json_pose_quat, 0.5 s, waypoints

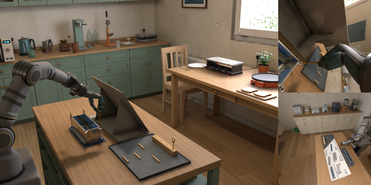R 534 183 174, 6 -42 -91, 99 -8 10, 0, tips 13 30 105, 17 42 105, 4 43 106. Base. Camera 66 -1125 716, 45 84 -31, 87 -48 -4
{"arm": {"position": [0.534, 0.183, 0.174], "rotation": [0.181, 0.724, 0.654, -0.121], "gripper": 0.000, "thumb": [0.013, 0.030, 0.105], "index": [0.017, 0.042, 0.105], "middle": [0.004, 0.043, 0.106]}, "base": [0.000, 0.000, 0.000]}

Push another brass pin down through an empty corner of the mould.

{"arm": {"position": [0.535, 0.184, 0.167], "rotation": [0.182, 0.694, 0.686, -0.120], "thumb": [0.015, 0.036, 0.103], "middle": [0.004, 0.041, 0.105]}}
